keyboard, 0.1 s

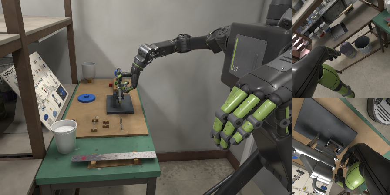R -128 379 994, -91 39 -13, 39 92 -1, 4, tips 18 33 106, 18 61 108, 6 43 74, -10 40 66, -22 39 59. L 178 182 297, 0 100 0, 99 0 17, 96, tips 15 12 123, 21 -106 124, 4 -106 125, -13 -107 122, -28 -104 102. Base. Camera 534, 2 40 92, 100 -4 0

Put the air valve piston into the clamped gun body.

R> w1
